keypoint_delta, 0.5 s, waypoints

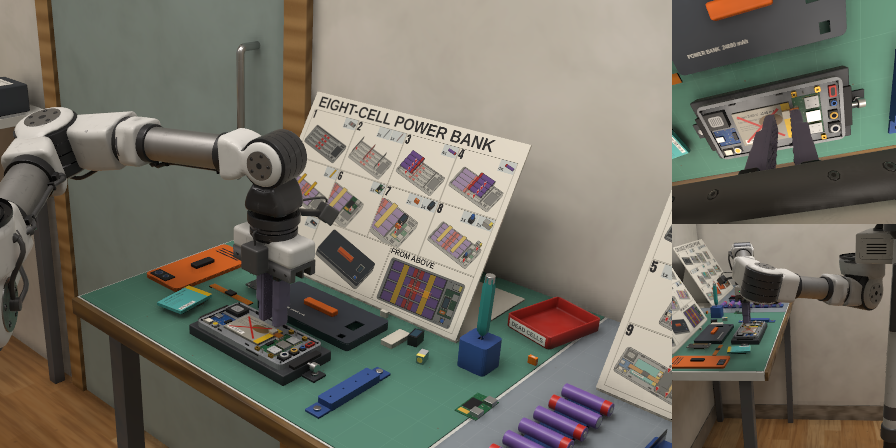R -68 561 1036, 0 100 1, 74 1 -67, 16. Base. Camera 1466, 1 38 92, 100 -3 0

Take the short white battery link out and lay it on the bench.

R501509499501500496501499496 B500500500
